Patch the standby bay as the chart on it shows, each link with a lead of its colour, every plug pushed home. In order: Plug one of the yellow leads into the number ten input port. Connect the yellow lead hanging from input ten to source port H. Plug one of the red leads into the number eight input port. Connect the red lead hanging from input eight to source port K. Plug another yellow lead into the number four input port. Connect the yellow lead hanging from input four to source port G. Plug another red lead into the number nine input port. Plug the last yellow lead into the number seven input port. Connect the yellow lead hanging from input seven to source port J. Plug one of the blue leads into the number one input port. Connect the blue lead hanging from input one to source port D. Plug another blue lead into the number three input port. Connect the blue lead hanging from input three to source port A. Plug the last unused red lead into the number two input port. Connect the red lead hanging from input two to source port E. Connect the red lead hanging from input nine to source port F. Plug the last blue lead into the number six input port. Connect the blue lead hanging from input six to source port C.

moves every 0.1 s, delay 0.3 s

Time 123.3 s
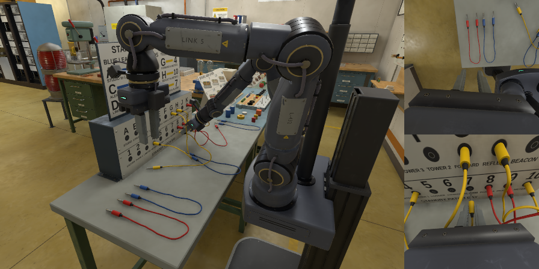C526 R478615503433567532544500590013e558517452 L472558367500600500556500583026e549505358

R497500502
R492500504
R489499506
R488499507
R487498507
R487499507
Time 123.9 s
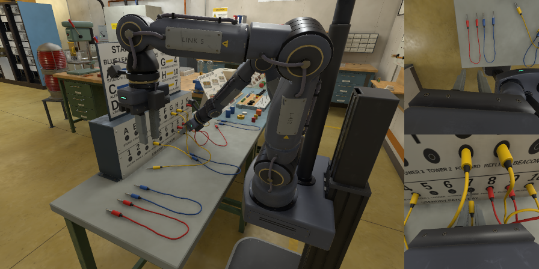C526 R476616503434567532544500590013e556518454 L471558367500600500556500583026e549505358

R486498508499500501500
R485498508
R486498508
hold
hold
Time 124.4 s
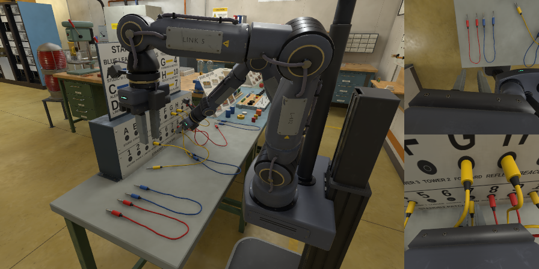C526 R470616506435569532544500590013e553518460 L472558367500600500556500583026e549505358

hold
R499499502
R502499501
R502499500
R502499500500500501513
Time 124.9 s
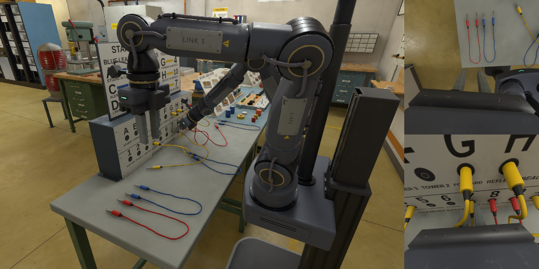C526 R469616507434568532544500590013e552518460 L472558367500600500556500583026e549505358

hold
hold
hold
hold
hold
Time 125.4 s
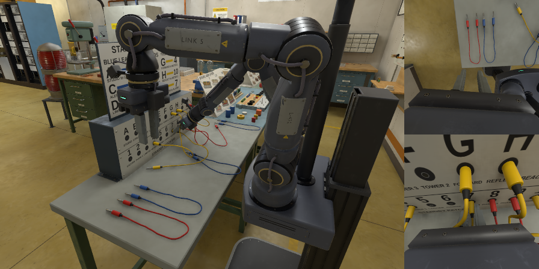C526 R469616507433567532543501590013e552518459 L471558367500600500556500583026e549505358

hold
hold
R510490497
R519480492
R528470487
R533464484
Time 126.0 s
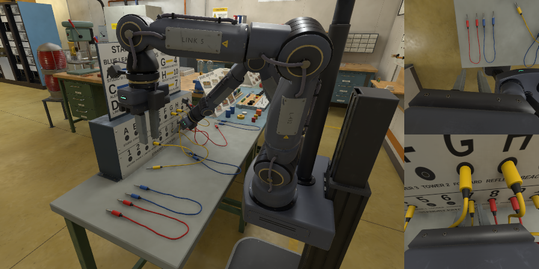C526 R469615507433567532544501590026e554517459 L471558367500600500556500583026e549505358

R535460481
R532463478500500499500
R519472467499496496500
R504485457498491493500
R488499455497487490500
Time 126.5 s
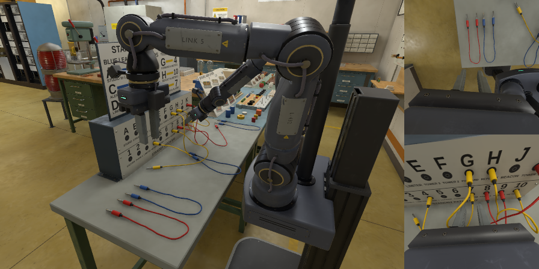C526 R485598498433567531543501590026e581505456 L472558367500600500556500583026e549505358

R478510456496486489500
R473516463497486488500
R473518466497485488500
R473520468498484488500
R473521470498485489500
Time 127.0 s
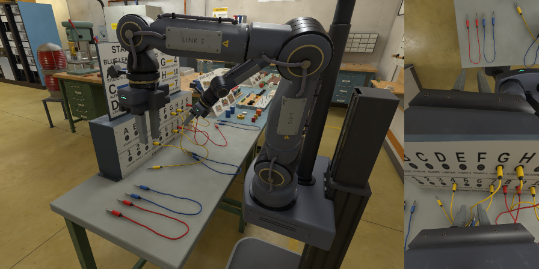C526 R481595476440578516525500597026e578504467 L471558367500600500556500583026e549505358

R473522470499485488500
R473522470500485488500
R472524470500485489500
R472527471500486490500
R479526478501489492500
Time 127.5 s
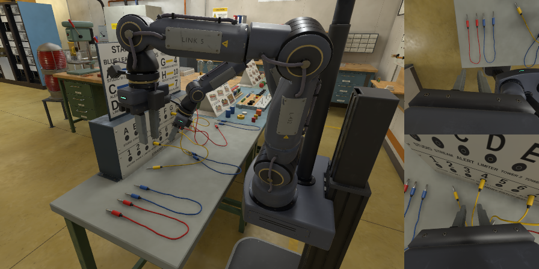C526 R466606459457590500498499600026e555515472 L471558367500600500556500583026e549505358

R488522487501492495500
R495516494500496497500
R500510498500498499500
R501505500
R501503501
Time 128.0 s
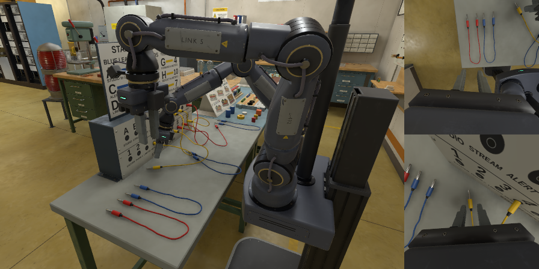C526 R455620448473596494477500597026e538530470 L471558367500600500556500583026e549505358

R501501501
hold
hold
hold
R501505500
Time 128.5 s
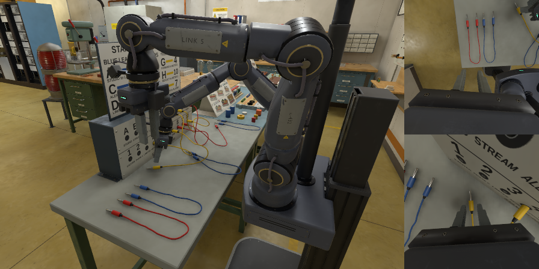C526 R455622447473596494476500597026e538530470 L472558367500600500556500583026e549505358

R502512500
R502516500
R501516500
R501515500
R502512500
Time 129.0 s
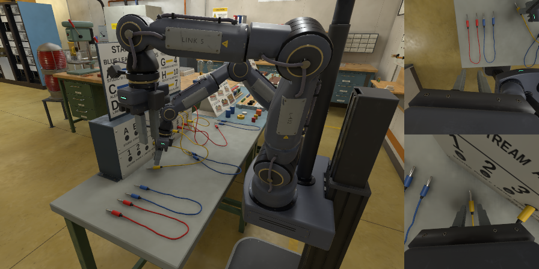C526 R455627447473596494476500597026e536532470 L471558367500600500556500583026e549505358

R502507500
hold
hold
R501499501499500500474
hold
